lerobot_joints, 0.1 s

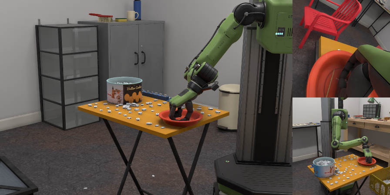R joints 3 37 107 -95 70, 449 -441 -2, 2 -4 -100, 38 -92 5, 0, tips 18 39 106, 19 51 108, 7 44 67, -10 41 60. Torso joints 478. Base. Camera 1833 -432 444, -97 -10 -24, -10 100 1
{"j1.pos": 3.1, "j2.pos": 36.9, "j3.pos": 106.6, "j4.pos": -94.8, "j5.pos": 70.4, "grip.pos": 0, "thumb_x.pos": 17.5, "thumb_y.pos": 39.0, "thumb_z.pos": 106.0, "index_x.pos": 19.2, "index_y.pos": 51.1, "index_z.pos": 107.6, "middle_x.pos": 6.7, "middle_y.pos": 43.5, "middle_z.pos": 67.3, "ring_x.pos": -9.8, "ring_y.pos": 41.5, "ring_z.pos": 59.8, "t1.pos": 478.0, "forward.pos": 0.0, "left.pos": 0.0, "turn_left.pos": 0.0}

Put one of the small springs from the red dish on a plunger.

{"j1.pos": 2.6, "j2.pos": 36.8, "j3.pos": 105.8, "j4.pos": -93.8, "j5.pos": 70.5, "grip.pos": 0, "thumb_x.pos": 18.2, "thumb_y.pos": 41.9, "thumb_z.pos": 105.0, "index_x.pos": 19.5, "index_y.pos": 48.8, "index_z.pos": 106.7, "middle_x.pos": 6.6, "middle_y.pos": 43.4, "middle_z.pos": 67.6, "ring_x.pos": -9.8, "ring_y.pos": 41.7, "ring_z.pos": 59.6, "t1.pos": 488.9, "forward.pos": 0.0, "left.pos": 0.0, "turn_left.pos": 0.0}
